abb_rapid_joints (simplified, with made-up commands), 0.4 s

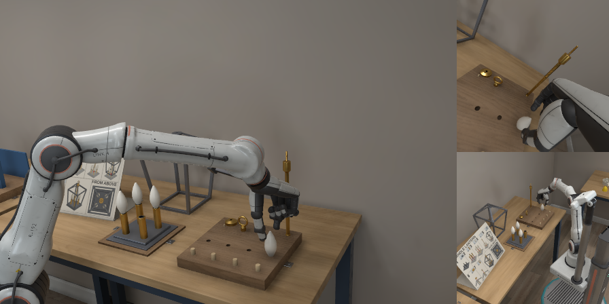R joints 34 17 88 15 57 -68, 647 -275 85, 0 0 -100, 100 8 0, 30, tips 21 31 176, 22 103 178, 9 62 105, -14 57 94, -30 55 85. Torso joints 377. Base. Camera -231 -965 680, 69 65 -31, 67 -74 -6
MoveAbsJ [34.0,17.0,87.6,14.7,57.2,-68.4], v10, fine, tool0;
g_MoveTo 29.8;
Set_thumb [21.3,31.1,176.1];
Set_index [22.0,102.6,177.8];
Set_middle [9.1,61.8,105.3];
Set_ring [-14.4,56.8,93.8];
Set_little [-30.2,55.3,84.6];
Set_torso [376.7];
Set_base [0.0,0.0,0.0];

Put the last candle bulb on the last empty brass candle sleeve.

MoveAbsJ [34.0,17.6,88.6,15.6,55.5,-68.5], v40, fine, tool0;
g_MoveTo 30.2;
Set_thumb [21.4,31.1,176.1];
Set_index [21.8,102.4,177.7];
Set_middle [8.3,61.9,105.7];
Set_ring [-14.4,56.7,93.9];
Set_little [-29.9,55.3,84.5];
Set_base [0.1,0.1,0.0];
